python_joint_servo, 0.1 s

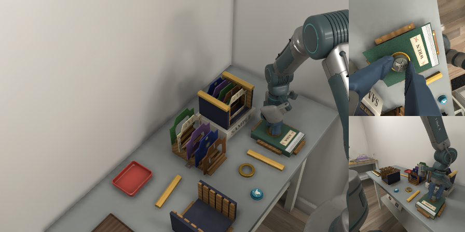R joints 26 52 97 0 40 -88, 514 -232 49, -14 7 -99, -88 46 16, 33. Torso joints 252. Base. Camera -78 592 1159, 58 -38 -72, -61 -79 -8
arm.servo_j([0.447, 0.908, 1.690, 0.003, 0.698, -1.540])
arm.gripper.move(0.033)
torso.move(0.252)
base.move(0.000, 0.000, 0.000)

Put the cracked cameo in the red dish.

arm.servo_j([0.419, 0.832, 1.729, 0.009, 0.734, -1.516])
arm.gripper.move(0.027)
